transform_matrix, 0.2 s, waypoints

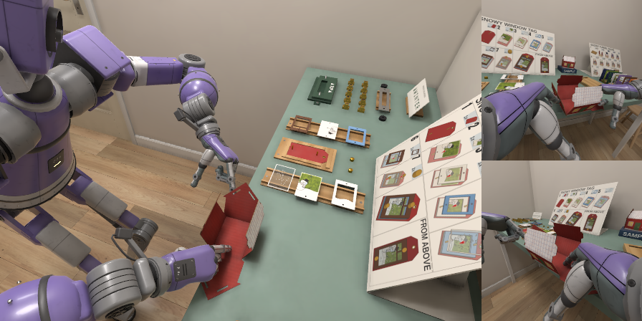R 525 -76 4, -14 57 -81, 89 43 15, 68, tips 15 -12 123, 15 100 125, 6 43 75, -10 40 66. L 483 71 44, 4 -71 -71, -99 6 -12, 71, tips 15 12 123, 15 -105 124, 6 -44 74, -10 -40 66. Base. Camera 713 -340 581, -26 68 -69, 93 36 0
right matrix: -0.434 0.890 -0.139 0.525 0.701 0.431 0.568 -0.076 0.566 0.150 -0.811 0.004; gripper: 0.068; thumb: 0.015 -0.012 0.123; index: 0.015 0.100 0.125; middle: 0.006 0.043 0.075; ring: -0.010 0.040 0.066
left matrix: -0.129 -0.991 0.044 0.483 -0.705 0.060 -0.707 0.071 0.698 -0.122 -0.706 0.044; gripper: 0.071; thumb: 0.015 0.012 0.123; index: 0.015 -0.105 0.124; middle: 0.006 -0.044 0.074; ring: -0.010 -0.040 0.066
base: 0.000 0.000 0.000

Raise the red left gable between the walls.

right matrix: -0.421 0.893 -0.160 0.524 0.708 0.433 0.557 -0.076 0.567 0.121 -0.815 -0.002; gripper: 0.065; thumb: 0.015 -0.011 0.123; index: 0.012 0.093 0.126
left matrix: -0.129 -0.991 0.045 0.493 -0.704 0.060 -0.707 0.059 0.698 -0.123 -0.705 0.051; gripper: 0.073; index: 0.015 -0.107 0.123
